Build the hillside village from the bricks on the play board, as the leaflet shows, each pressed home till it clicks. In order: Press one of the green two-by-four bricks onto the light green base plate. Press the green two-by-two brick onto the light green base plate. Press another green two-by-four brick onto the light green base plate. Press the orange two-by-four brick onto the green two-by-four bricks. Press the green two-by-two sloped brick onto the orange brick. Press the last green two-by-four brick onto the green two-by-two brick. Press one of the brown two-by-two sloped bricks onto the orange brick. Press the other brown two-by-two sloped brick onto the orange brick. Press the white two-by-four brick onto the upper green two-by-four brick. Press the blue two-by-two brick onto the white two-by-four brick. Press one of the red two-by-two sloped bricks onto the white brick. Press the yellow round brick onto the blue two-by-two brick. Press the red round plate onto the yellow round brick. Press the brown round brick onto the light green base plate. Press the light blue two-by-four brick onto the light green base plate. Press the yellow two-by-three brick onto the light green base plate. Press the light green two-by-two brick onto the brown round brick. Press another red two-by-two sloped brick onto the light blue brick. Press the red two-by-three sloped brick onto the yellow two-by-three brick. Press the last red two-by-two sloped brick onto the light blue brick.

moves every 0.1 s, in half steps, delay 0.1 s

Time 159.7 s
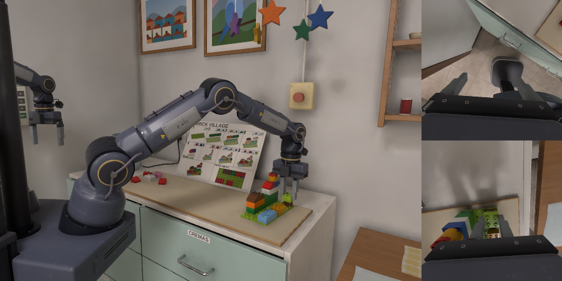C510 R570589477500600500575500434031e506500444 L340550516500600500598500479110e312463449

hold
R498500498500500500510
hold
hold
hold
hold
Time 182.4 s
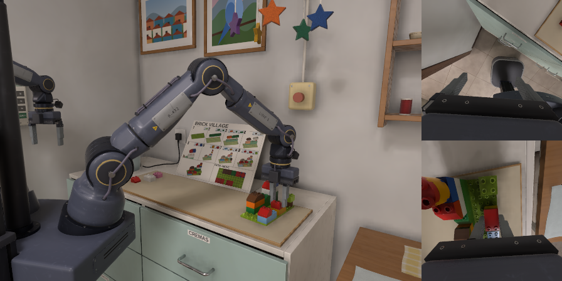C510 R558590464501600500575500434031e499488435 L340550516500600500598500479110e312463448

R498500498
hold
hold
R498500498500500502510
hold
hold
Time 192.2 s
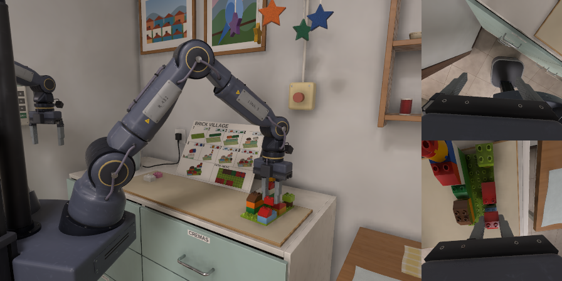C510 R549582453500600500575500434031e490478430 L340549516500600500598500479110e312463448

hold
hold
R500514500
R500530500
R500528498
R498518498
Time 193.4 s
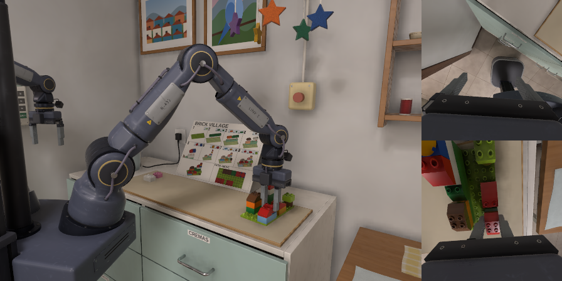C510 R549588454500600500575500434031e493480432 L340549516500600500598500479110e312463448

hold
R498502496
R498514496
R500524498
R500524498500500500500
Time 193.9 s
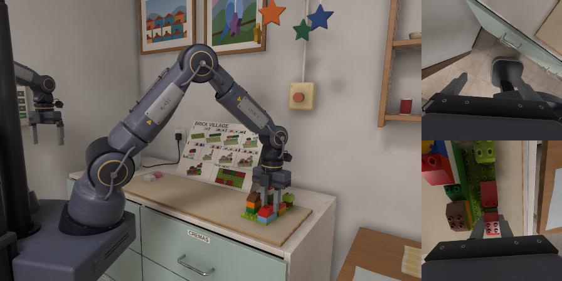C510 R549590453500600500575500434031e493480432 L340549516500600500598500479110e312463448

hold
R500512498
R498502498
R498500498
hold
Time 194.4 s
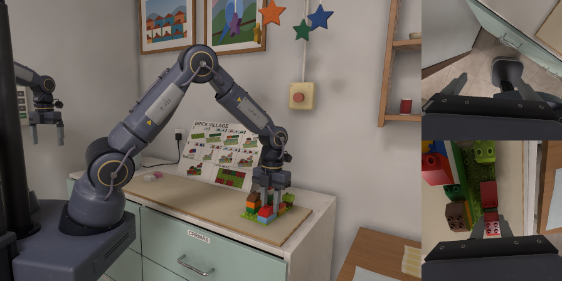C510 R549590453500600500575500434031e493480432 L340550516500600500598500479110e312463448

hold
R500500498500500500510
hold
hold
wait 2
R498498498
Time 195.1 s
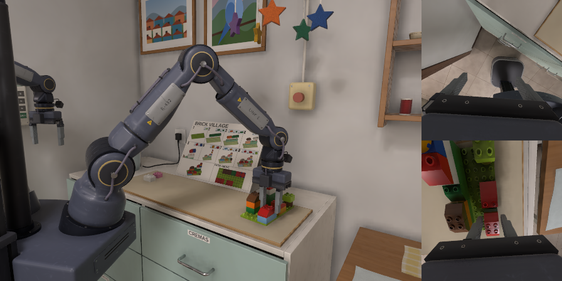C510 R549590453500600500575500434041e493480432 L340549516500600500598500479110e312463448

R498492498
R498468498
R492440497
R461432487
R428436477
R412440472
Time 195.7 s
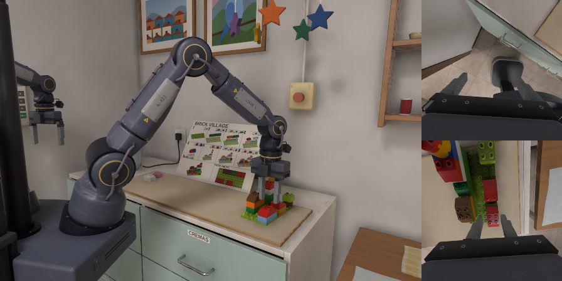C510 R546580452500600500575500433041e487475428 L340549516500600500598500479110e312463448

R410442470
R414444470
R422450474
R438462478
R459474485
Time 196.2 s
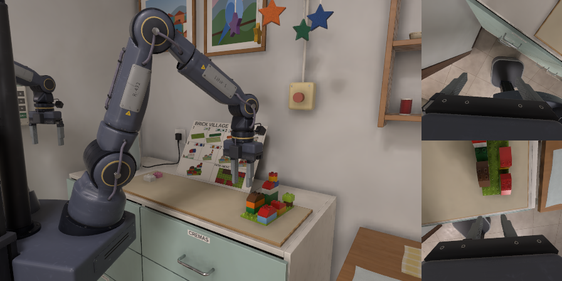C510 R523565446501600500575500433041e466463413 L340549516500600500598500479110e312463448

R477486492
hold
hold
hold
hold
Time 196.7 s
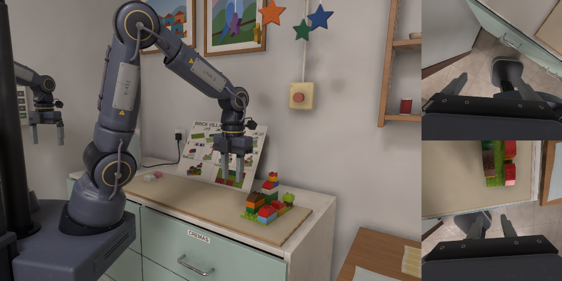C510 R518562444500600500575500434041e460462409 L340549516500600500598500479110e312463448

hold
hold
hold
hold
hold
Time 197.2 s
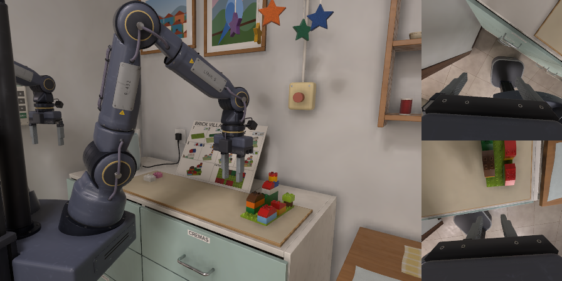C510 R518562444500600500575500434041e460462409 L340549516500600500598500479110e312463448

hold
hold
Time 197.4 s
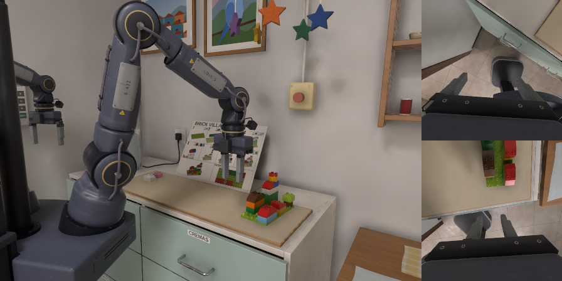C510 R518562444500600500575500434041e460462409 L340549516500600500598500479110e312463448

hold
R500498498
done
